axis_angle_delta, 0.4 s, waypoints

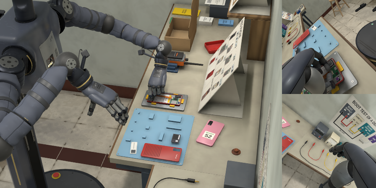R 429 -281 366, 0 0 -100, 100 0 0, 96, tips 15 -12 123, 21 106 124, 4 106 125, -13 107 122, -28 104 102. L 454 277 19, 0 0 -100, 9 100 0, 1, tips 18 -35 106, 19 -57 108, 6 -45 64, -10 -42 58, -21 -41 52. Base. Camera 841 -1369 1339, -21 76 -61, 97 23 -4

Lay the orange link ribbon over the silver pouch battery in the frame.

right position: 0.0 0.0 0.0
left position: 0.1 -0.1 -0.7; rotation: 0.68 -0.73 0.01 0.5; gripper: 0.0; thumb: 0.1 -0.4 -0.2; index: 0.1 0.4 -0.2; middle: 0.0 0.0 0.1; ring: 0.0 0.0 0.0; little: 0.0 0.0 0.0
base: 0.0 0.0 0.0
